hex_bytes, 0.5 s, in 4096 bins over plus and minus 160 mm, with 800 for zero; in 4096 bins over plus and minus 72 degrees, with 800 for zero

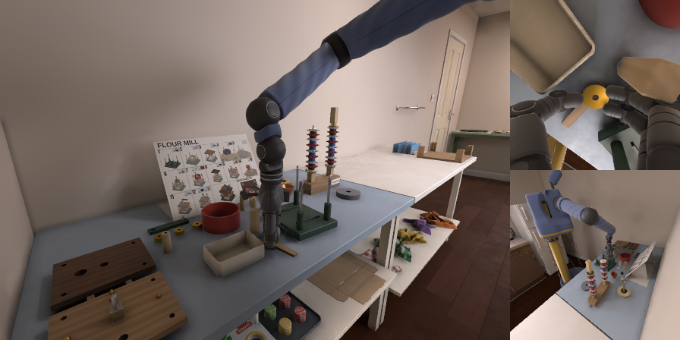R 42 366 595, 1 100 0, 10 0 99, 31, tips 0 -29 158, 15 25 160, -15 24 160. Base. Camera 376, 0 25 97, 100 1 0

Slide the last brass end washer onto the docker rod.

7F78066248017FF815E4C80080F8018007EE800800800800800800800
